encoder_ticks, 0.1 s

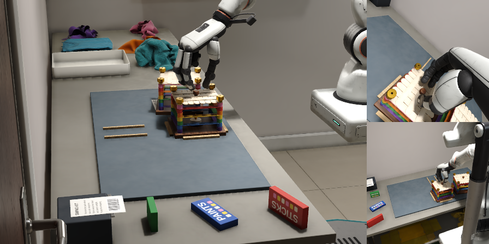R joints 12 0 126 35 25 -63, 586 -28 160, 4 2 -100, 98 19 4, 30, tips 22 41 177, 34 92 178, 9 92 178, -14 57 93, -30 56 84. Torso joints 482. Base. Camera 981 1706 711, -18 -92 -36, -98 20 0
2179,2054,3477,2448,2338,1329,30,22,41,177,34,92,178,9,92,178,-14,57,93,-30,56,84,482,0,0,2048

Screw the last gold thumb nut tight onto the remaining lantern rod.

2199,2065,3460,2493,2420,1150,29,21,41,177,34,91,178,9,92,178,-14,57,93,-30,55,84,482,0,0,2048
